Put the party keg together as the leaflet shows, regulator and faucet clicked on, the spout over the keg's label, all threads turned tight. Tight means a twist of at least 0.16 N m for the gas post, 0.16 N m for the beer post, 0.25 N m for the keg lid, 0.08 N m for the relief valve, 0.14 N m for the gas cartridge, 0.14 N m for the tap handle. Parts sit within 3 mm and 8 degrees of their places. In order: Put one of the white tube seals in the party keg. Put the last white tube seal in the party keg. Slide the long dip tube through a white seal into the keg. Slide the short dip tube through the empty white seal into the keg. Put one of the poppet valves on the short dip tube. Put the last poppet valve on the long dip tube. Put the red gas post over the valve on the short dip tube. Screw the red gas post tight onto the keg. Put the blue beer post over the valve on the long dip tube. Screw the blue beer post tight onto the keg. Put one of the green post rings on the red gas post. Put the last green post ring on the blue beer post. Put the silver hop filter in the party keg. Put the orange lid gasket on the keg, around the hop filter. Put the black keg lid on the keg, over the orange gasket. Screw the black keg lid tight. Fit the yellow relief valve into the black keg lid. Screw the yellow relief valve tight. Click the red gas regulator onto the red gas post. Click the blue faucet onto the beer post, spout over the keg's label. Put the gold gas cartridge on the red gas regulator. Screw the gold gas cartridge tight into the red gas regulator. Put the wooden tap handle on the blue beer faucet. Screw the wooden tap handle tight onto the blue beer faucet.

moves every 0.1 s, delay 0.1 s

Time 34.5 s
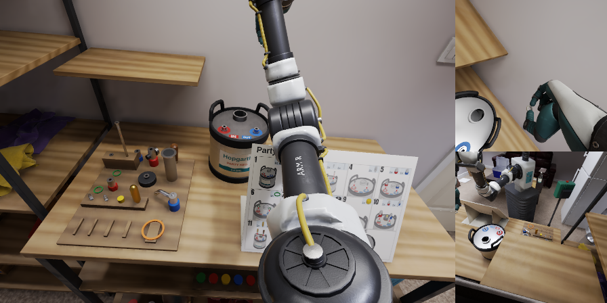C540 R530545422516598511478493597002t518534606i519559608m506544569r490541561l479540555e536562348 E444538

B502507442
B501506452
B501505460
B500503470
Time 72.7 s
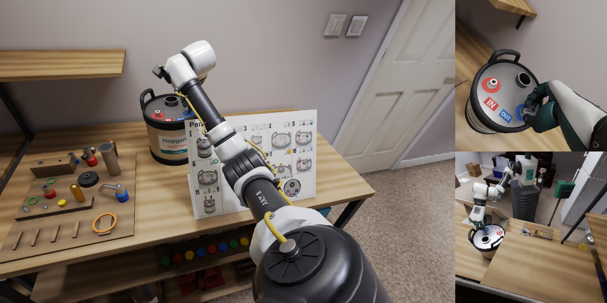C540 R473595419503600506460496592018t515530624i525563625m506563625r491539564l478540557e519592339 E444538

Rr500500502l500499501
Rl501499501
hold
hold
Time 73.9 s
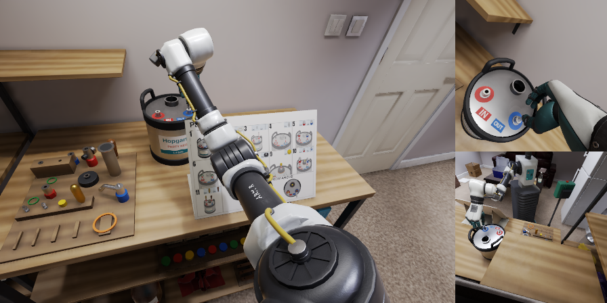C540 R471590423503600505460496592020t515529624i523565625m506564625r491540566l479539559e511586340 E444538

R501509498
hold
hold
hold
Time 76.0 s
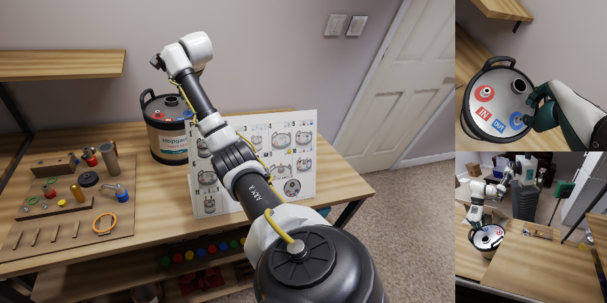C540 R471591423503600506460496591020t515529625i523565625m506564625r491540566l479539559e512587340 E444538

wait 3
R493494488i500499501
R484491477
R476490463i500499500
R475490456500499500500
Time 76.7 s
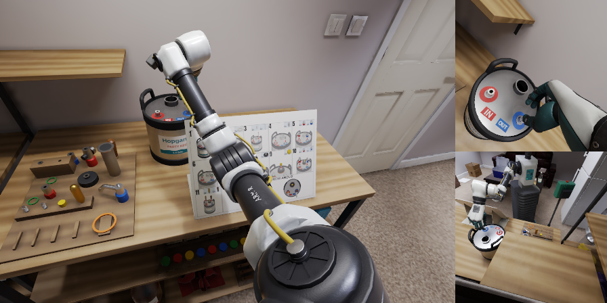C541 R469590420503600506460496592020t515529625i523564626m506564625r491540566l479539559e510588339 E444538

R481492458
R488494467
R495496481
hold
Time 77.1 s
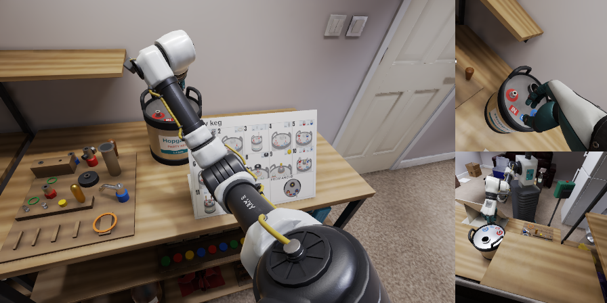C540 R461587406503600506459496591019t515529625i523564625m506564625r491540566l479539559e507594335 E444538

hold
R500498498
hold
B501499504
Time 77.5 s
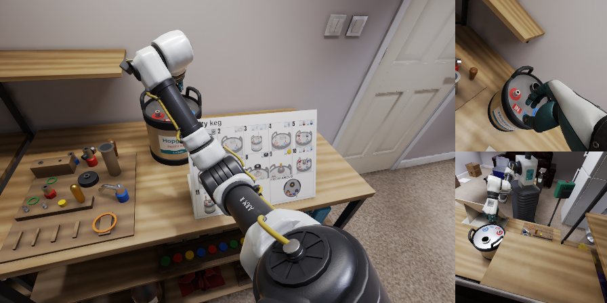C540 R461587404503600506459496591019t515529625i523564625m506564625r491540566l479539559e506595335 E444538

R500498499 B503496515
B506492531
B509487546
B513484559
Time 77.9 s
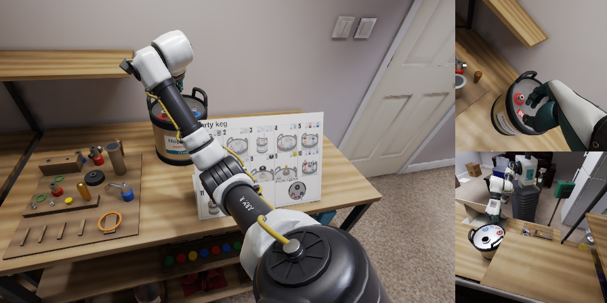C540 R460587404503600506459496591019t515529625i523564625m506564625r491540566l479539559e505595336 E444538

B515482567
B516481573
B515480574
B514481570
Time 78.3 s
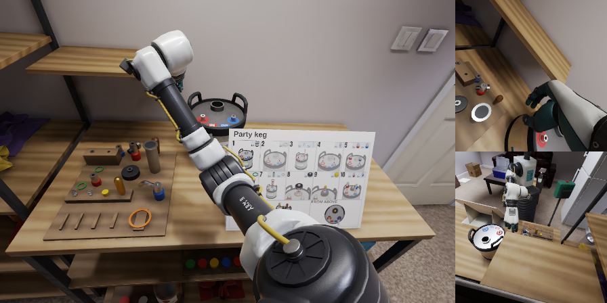C541 R460587404503600506459496591019t515529625i523564625m506564625r491540566l479539559e505595334 E444538

B512484560
B511487550
B508491536
B504495519
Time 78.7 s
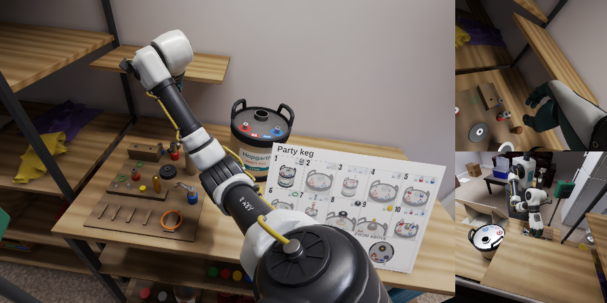C541 R461587403503600506459496591019t515529625i523564625m506564625r491540566l479539559e505595334 E444538

hold
R502497497
hold
hold
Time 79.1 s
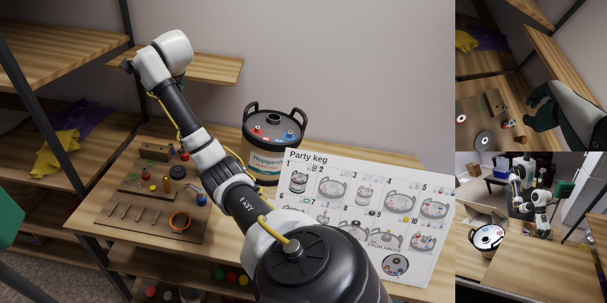C540 R461587403503600506459496591019t515529625i523564625m506564625r491540566l479539559e506595335 E444538

hold
hold
hold
hold
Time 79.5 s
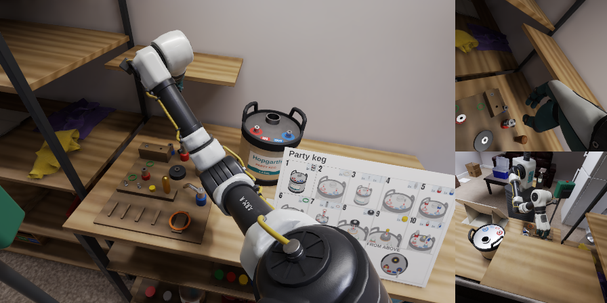C540 R461587404503600506459496591019t515529625i523564625m506564625r491540566l479539559e506595335 E444538

Ri500501500
Rt500495501i500508502m500495497
Rt500482502i498522503m499484484
Rt500468500i495533500m499478465
Rt500465497i495533496m500486458
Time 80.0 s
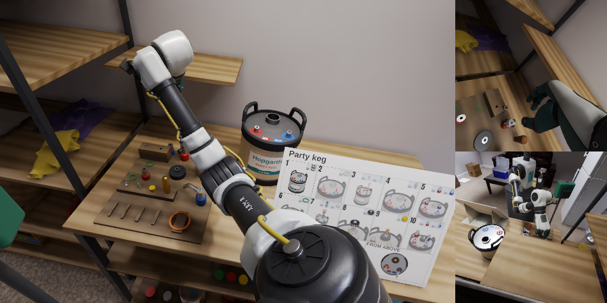C540 R461587404503600506459496591037t515514627i522584628m505548609r491540566l479539559e506595335 E444538

Rt501474496i494521495m501494469
Rt500486497i496510497
Rm500500494
Rm500501496
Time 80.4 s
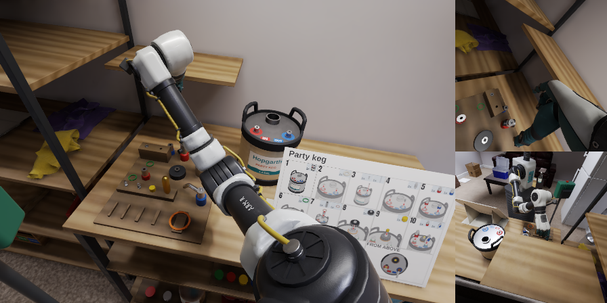C540 R461587404503600506459496591071t515488623i516605624m506542578r491540566l479539559e506595335 E444538

hold
R500499499t500515501i499484501
R499501499500498500500t500517500i499482498
R497505499500496501500t500515497i500484495
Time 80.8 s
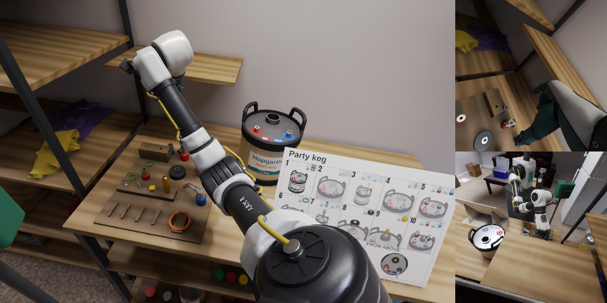C540 R461587404503600506459496591060t515495624i515597625m506544575r491540566l479539559e506595335 E444538

R495510500500495501500t500510492i501486483
R492515500500495501500t501512484i501489485
R489518501499494501500t501510486i501490489
R486520501499493501500t501512490i501490497
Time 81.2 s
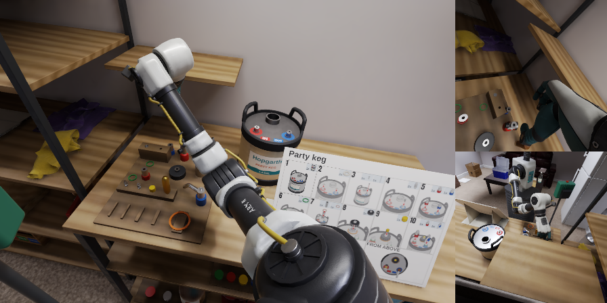C540 R458592404502600506453496588033t516512613i516577609m506544575r491540566l479539559e507596334 E444538

R486520502500493501500t501511496i502488500
R485520502500493501500t501510499i501490500
R485519502500493501500t501509500i501495500
R484518502500493501500i500497500
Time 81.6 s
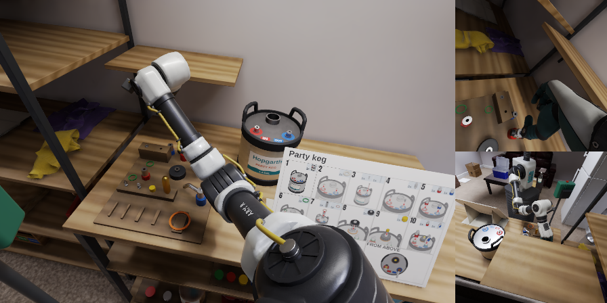C540 R452600405500600504445497584014t517525606i518565608m506544574r491540566l479539559e507599332 E444538

R484518502500493501500t500505500
R483518503500493501500t499496499i500497499m500500499r500501499
R483517503500493501500t500497500i500499500m500500499r500501500
R483518503499492501500t500498500i500499500
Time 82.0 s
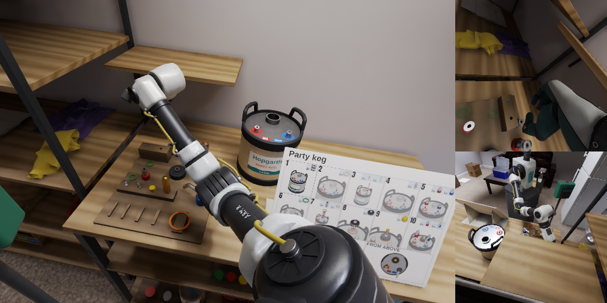C540 R446608407499600504438496578010t517528606i518563607m506543574r491540566l479539559e504600331 E444538

R483518503499492501500t500502499i500498499m500500498r499500498l500500499
R484518503500493501500t500503500i500501500m500500501r499500500l500500501
R484519502500493501500t500502499i500498499m500501500r500500499l500500499
R486520502500494500500t501501501i500501501m500500502r500500501l500500501
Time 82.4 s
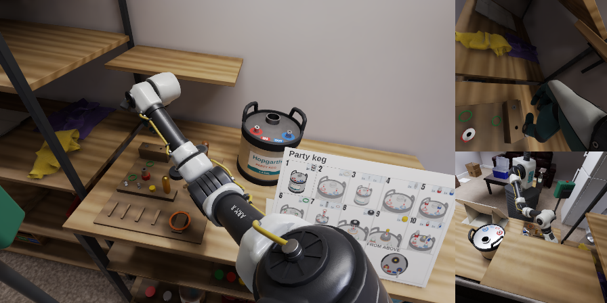C540 R439616409498600503430496572009t517529606i518562607m506543573r490540565l479539559e500599330 E444538

R488521502500495500500t500501500i500499500m500500501
R490521501500496500500t500501500i500501500
R493521501t500501500i500501500
R496519500
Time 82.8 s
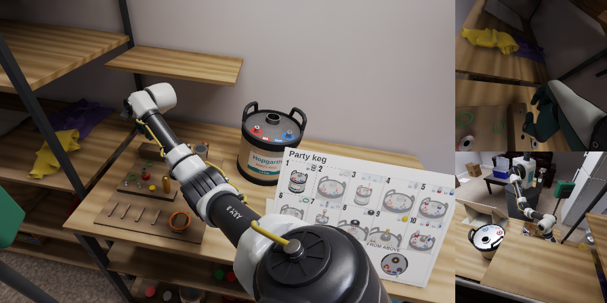C540 R435625410498600502425497567008t517530606i518563607m506543574r490540566l479539560e496598329 E444538

R498517499
R499515498
R500512499
R500509499
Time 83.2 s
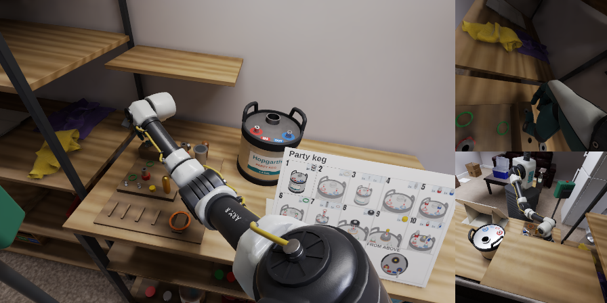C540 R434632410498600502425497566008t517531606i518563608m506543574r490540566l479539560e495599327 E444538

R500506499
R500503498
R501500498
hold
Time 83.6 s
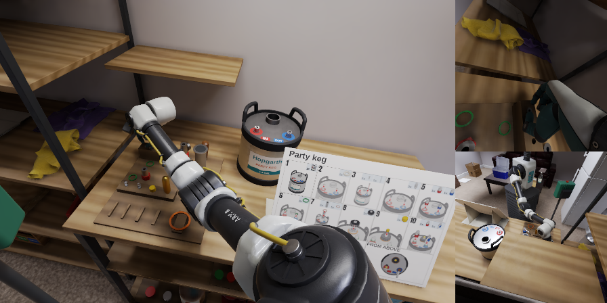C540 R434635410498600502425497566008t517531606i518563608m506543574r490540566l479539560e495600327 E444538

hold
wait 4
R500499499
R500502499
R500503499
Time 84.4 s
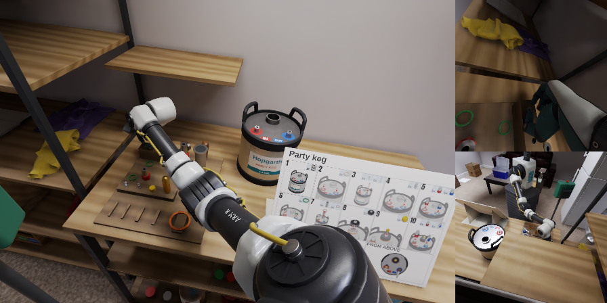C540 R434635410498600502425497567008t517531606i518563608m506543574r490540566l479539560e495600327 E444538

R500502499
R500501499
hold
Rt500505500i500495500
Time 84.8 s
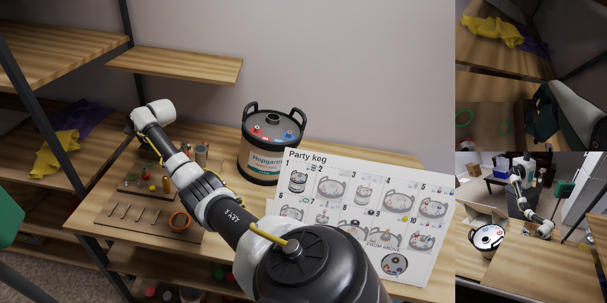C540 R434637410498600502425497566008t517531606i518563608m506543574r490540566l479539560e495600327 E444538

R501499498
hold
Rt500501499i500499499m500500499r500500499l500500499
R500500499m500500497r500500497l500500497
Rt500501499i500498499
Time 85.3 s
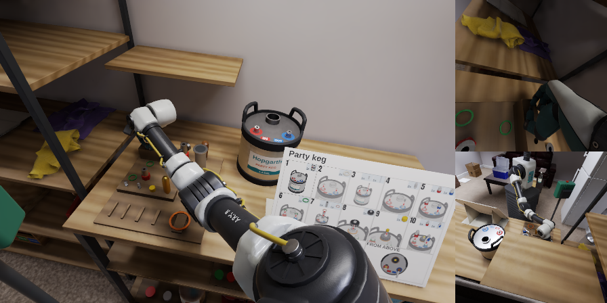C540 R434637410498600502425497566002t517534606i518560608m506543574r490540566l479539560e495600327 E444538

Rm500500497r500500497
Rm500500497r500501497l500501498
Rt500502500m500500497
hold
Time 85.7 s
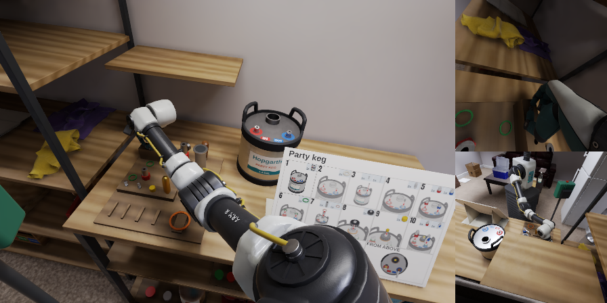C540 R434637411498600502425497566002t517534606i518559607m506543570r490540562l478540556e495600327 E444538

Rl501500499
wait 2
R500495499
R500492498
R500489498
